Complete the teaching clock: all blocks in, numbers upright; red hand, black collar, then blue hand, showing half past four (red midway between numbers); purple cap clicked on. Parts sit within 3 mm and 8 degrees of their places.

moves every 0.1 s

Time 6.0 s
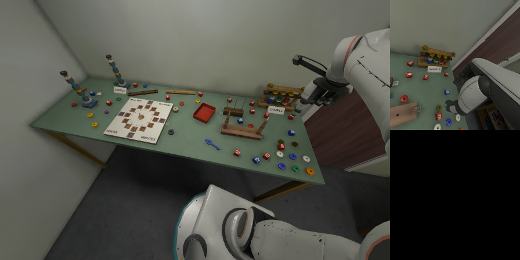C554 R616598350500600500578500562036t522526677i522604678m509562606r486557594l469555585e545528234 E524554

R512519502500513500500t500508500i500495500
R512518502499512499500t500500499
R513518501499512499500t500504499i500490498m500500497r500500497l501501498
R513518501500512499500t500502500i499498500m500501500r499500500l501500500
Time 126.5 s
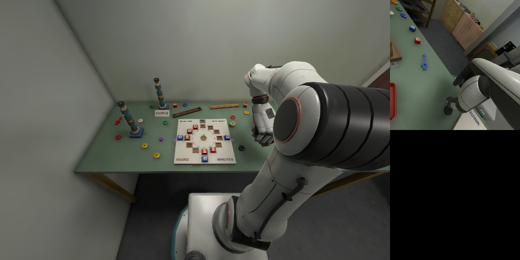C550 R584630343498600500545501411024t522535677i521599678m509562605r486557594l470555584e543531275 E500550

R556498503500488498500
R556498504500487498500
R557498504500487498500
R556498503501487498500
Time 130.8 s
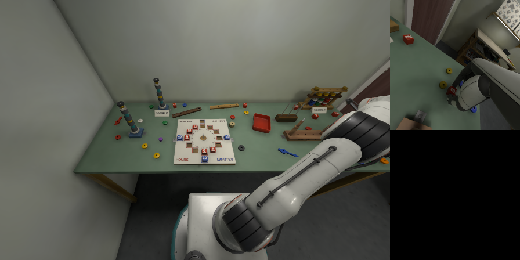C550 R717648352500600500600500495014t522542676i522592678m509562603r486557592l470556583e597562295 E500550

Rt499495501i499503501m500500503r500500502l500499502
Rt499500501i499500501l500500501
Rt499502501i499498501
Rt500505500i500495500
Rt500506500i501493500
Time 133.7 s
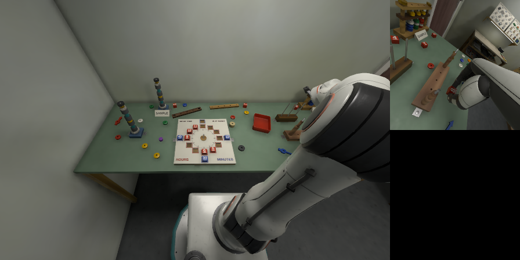C550 R651631351501600501600499497009t521546677i522587678m510564589r486561580l469559572e553531273 E500550

R443500499
R443500499
R445500498
R444500498499499502500
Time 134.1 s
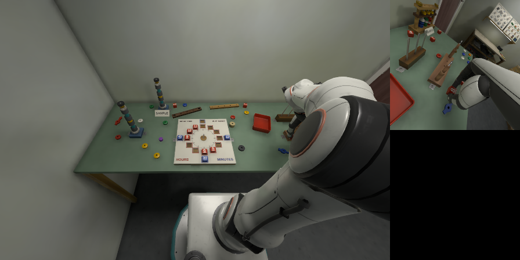C550 R626631350501600501600499497009t521546677i522587678m510564589r486561580l469559572e543529263 E500550

R443500499
R443500499
R444500499
R444500499499499502500
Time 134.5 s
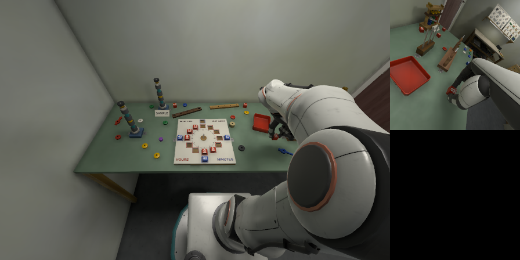C550 R605631350502600501600498497009t521546677i522587678m510564589r486561580l469559572e538529253 E500550

R445501499
R443501499
R443500499
R445500499
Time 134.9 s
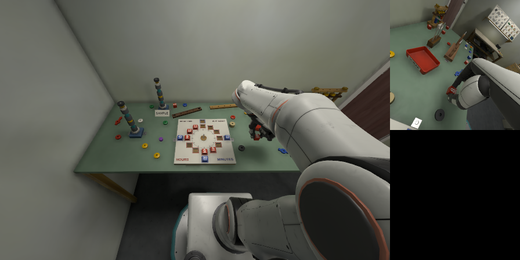C550 R581631349502600501600498498009t521546677i522587678m510564589r486561580l469559572e539529248 E500550

R444500499499499502500
R443500499
R445501500
R445501500
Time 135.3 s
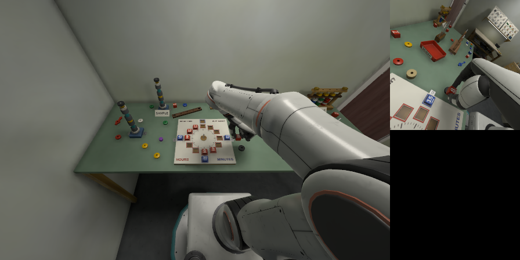C550 R554631349502600501600498499009t521546677i522587678m510564589r486561580l469559572e542529251 E500550

R445500499499499502500
R443500499
R444500500
R444501500
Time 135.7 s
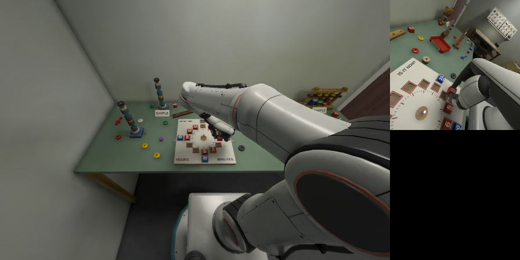C550 R533631348502600500600498499009t521546677i522587678m510564589r486561580l469559572e539529258 E500550

R445502499500499502500
R447504499
R449505499
R456506500
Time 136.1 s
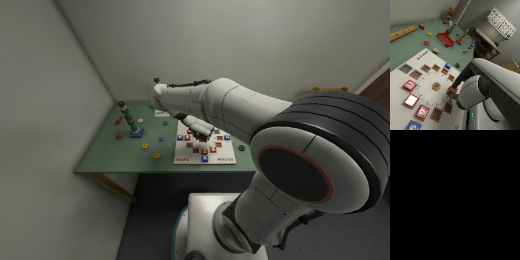C550 R509632348502600501600498500009t521546677i522587678m510564589r486561580l469559572e532530268 E500550

R463508500499499502500
R473513500
R482518500
R492518500500500502500
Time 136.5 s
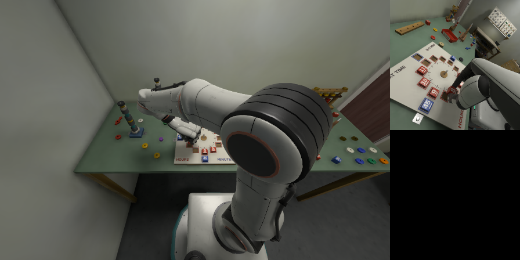C550 R495636348502600500600498501009t521546677i522587678m510564589r486561580l469559572e525532274 E500550

R498513500
R500506500
hold
hold
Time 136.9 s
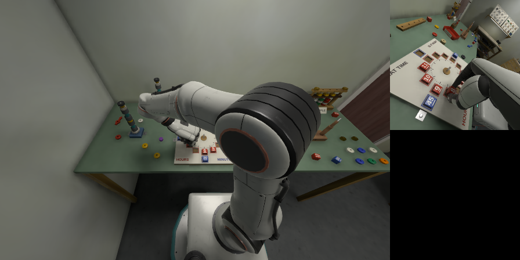C550 R493641348500600500600500500009t521546677i522587678m510564589r486561580l469559572e523532275 E500550

hold
hold
R502500499
R503500500
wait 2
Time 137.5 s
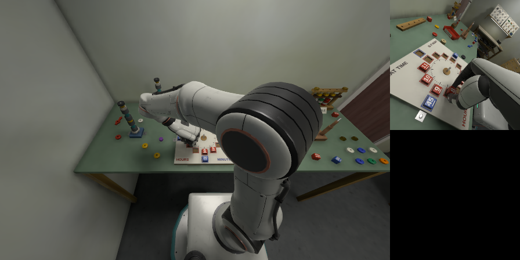C550 R493641348500600500600500501009t521546677i522587678m510564589r486561580l469559572e524532275 E500550

R501499499
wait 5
R500502500
R499505500
R499506499
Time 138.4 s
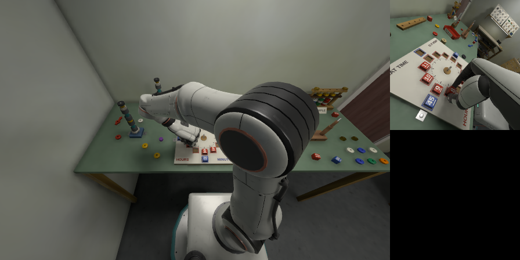C550 R493643348500600500600500501009t521546677i522587678m510564589r486561580l469559572e523532275 E500550

R501504499
R501503500
R501504500
R501505500
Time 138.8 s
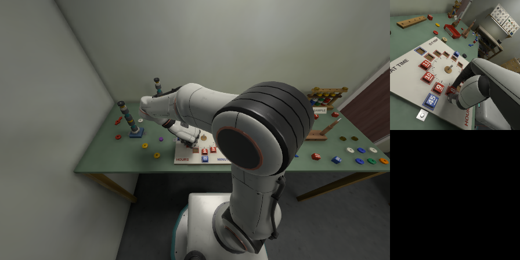C550 R493645348500600500600500501009t521546677i522587678m510564589r486561580l469559572e522533276 E500550

R501504499
R501502499
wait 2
Rt501508498i501493498
R501499500t500501500i500499500
Rt500499500i500501500
Rt500498500i500501500
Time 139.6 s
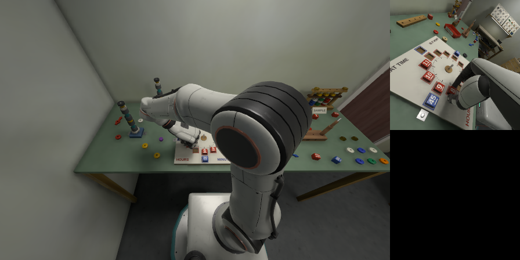C550 R493646348500600500600500501011t521544677i522589678m510564589r486561580l469559572e522533277 E500550

Rt500498500i500502500
Rt500498500i499503500
Rt500492500i499509500m500498504r500499502l501497503
Rt500492500i499509500m500496506r500497509l501496505
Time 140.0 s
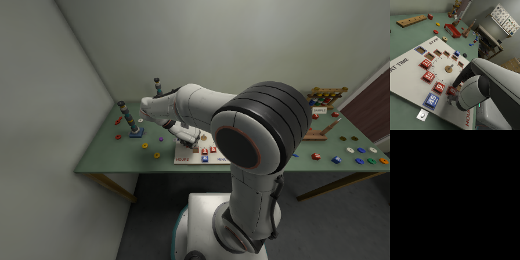C550 R493646348500600500600500501016t521541677i521593678m510563590r486560580l469559573e522533277 E500550

Ri500506500m499499510l501497508
Rm499500506r500499504l501499507
R501497500m500500504r500500503l501499504
R502488500m500500503r500500503l500500503
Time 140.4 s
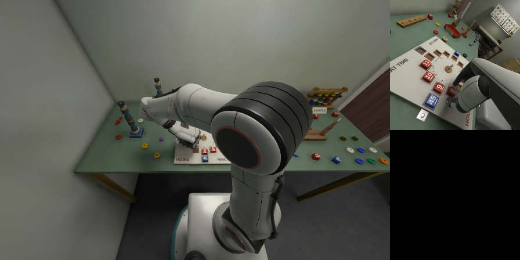C550 R493645348500600500600500501024t521535677i521599678m509561599r486558589l470555582e522533276 E500550

R504478501m500500503r500498504l500500503
R513469508500501500500m500500503r500500503
R524465516500503500500m500500503r500500503
R533467522500504500500m500500503
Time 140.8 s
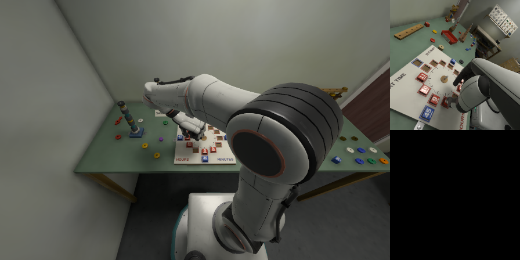C550 R500632353499600500600501498024t521535677i521599678m509561602r486557593l470555584e527531273 E500550

R537470524500505500500m499501503
R539471526500505499500
R539472526500505499500
R537474525500505499500m500501501
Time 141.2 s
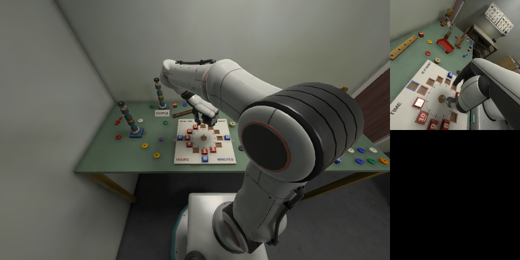C550 R516619364499600500600501491024t521535677i521599678m509561604r486557594l470555584e531531273 E500550

R536475524501504499500
R531478520501503499500
R527481517500503499500
R523484515500503499500
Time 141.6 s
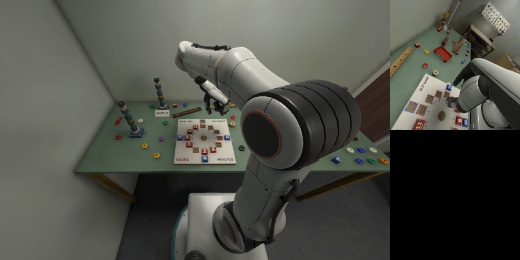C550 R529610373499600499599501485025t521535677i521599678m509562605r486557594l470555584e532531277 E500550

R518487512501502499500
R514489509501502499500
R510492506
hold
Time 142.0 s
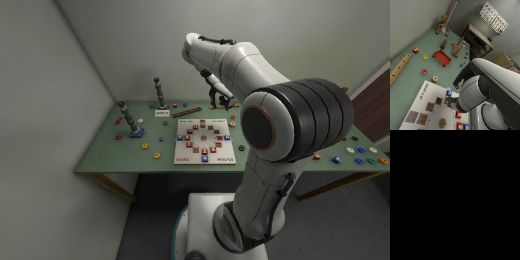C550 R534606376499600500599501483025t521535677i521599678m509562605r486557594l470555584e533532279 E500550

R502498500
hold
hold
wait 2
B500498500
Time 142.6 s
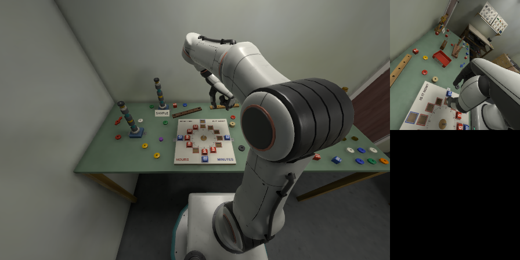C550 R534606376500600500599500483025t521535677i521599678m509562605r486557594l470555584e533532279 E500550

B500492500
B500484500
B500476500
B500468500
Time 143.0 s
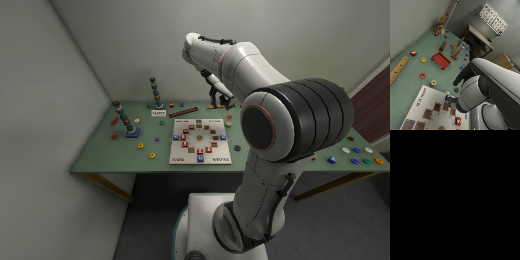C550 R535606376500600500599500483025t521535677i521599678m509562605r486557594l470555584e533532279 E500550

B500461500
B500455500
B500449500
B500444500
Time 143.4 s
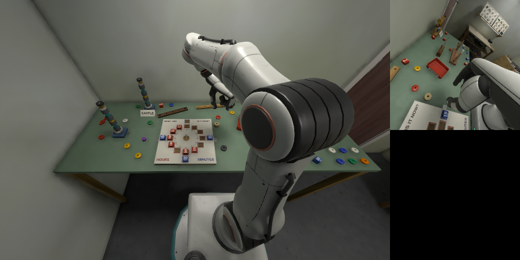C550 R535606376500600500599500483025t521535677i521599678m509562605r486557594l470555584e530532279 E500550

B500438501
B500435501
B500433500
B500430500
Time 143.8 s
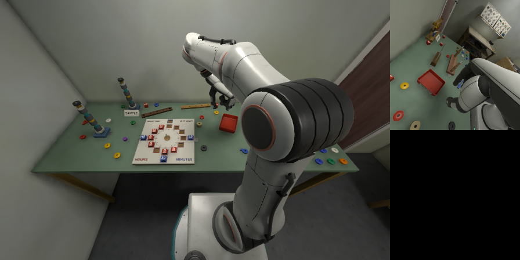C550 R534606376500600500599500483025t521535677i521599678m509562605r486557594l470555584e529532279 E500550

B501428500
B501428500
R501500500 B500431500
B500433500
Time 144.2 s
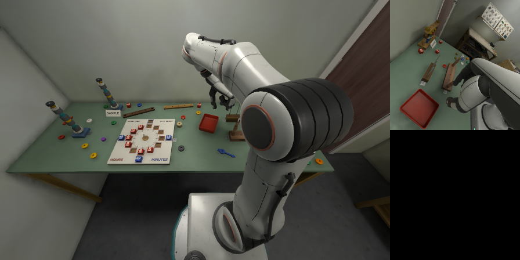C550 R534606377500600500599500483025t521535677i521599678m509562605r486557594l470555584e529532279 E500550

B500436500
B500439501
B500442501
B500448500
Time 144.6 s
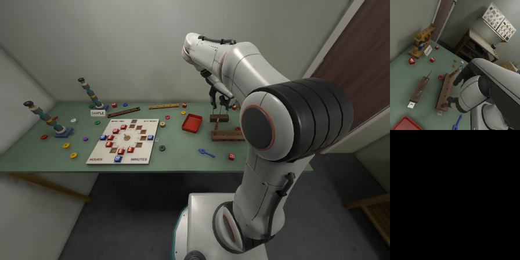C550 R534606377500600500599500483025t521535677i521599678m509562605r486557594l470555584e530532279 E500550

B500454500
B500462500
B500468500
B500475500
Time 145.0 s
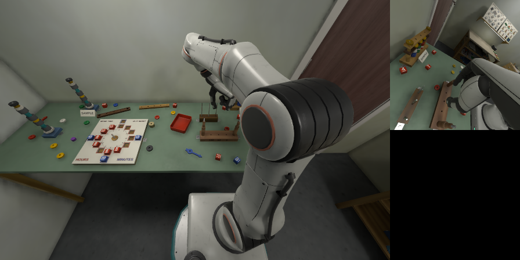C550 R534606377500600500599500483025t521535677i521599678m509562605r486557594l470555584e531532279 E500550

B500484500
B500492500
hold
hold
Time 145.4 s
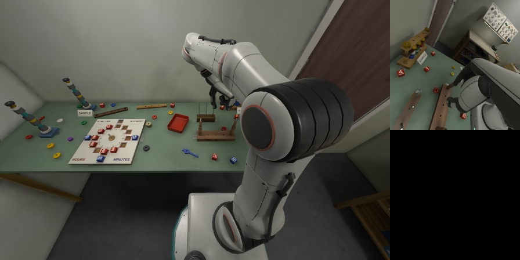C550 R534606377500600500599500483025t521535677i521599678m509562605r486557594l470555584e533532279 E500550

hold
hold
R502500500
R508506505500501500500
R517513511500502500500
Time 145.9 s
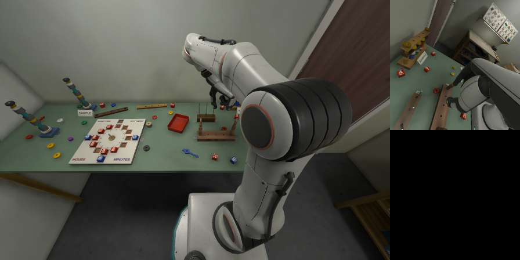C550 R535607378500600500599500483025t521535677i521599678m509562605r486557594l470555584e533532280 E500550

R527521519500504500500
R533525525500505500500
R537529528501505500500
R539530528501505500500
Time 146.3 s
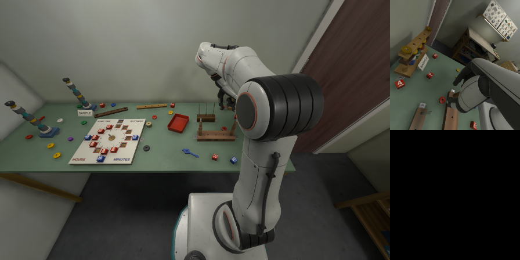C550 R548618388500600499597500476025t521535677i521599678m509562605r486557594l470555584e534536291 E500550

R538529526501505500500
R534526525501505500500
R531524523501504499500
R527521519501504499500
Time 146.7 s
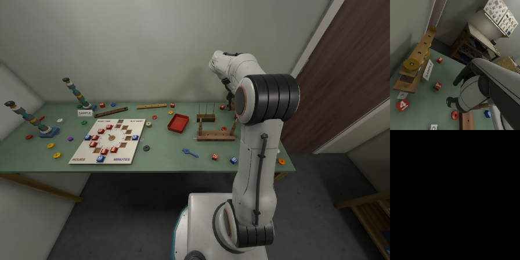C550 R562629398499600499595500470025t521535677i521599678m509562605r486557594l470555584e537542304 E500550

R522519515502503499500
R515517511502502499500
R509515507
R505511503
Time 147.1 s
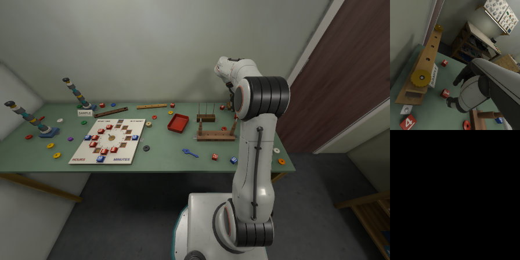C550 R570638404500600499594500466025t521535677i521599678m509562605r486557594l470555584e539547311 E500550

R503506501
hold
hold
hold
hold
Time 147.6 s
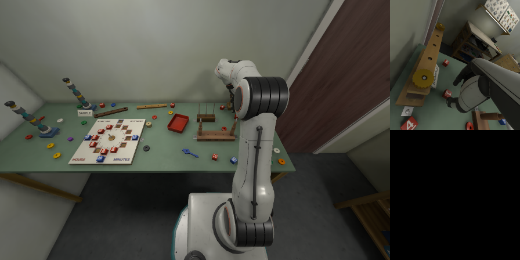C550 R571640405500600500594500466025t521535677i521599678m509562605r486557594l470555584e539547312 E500550

hold
R499499499
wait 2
R500499499
hold
R500500499t500503500i500496500
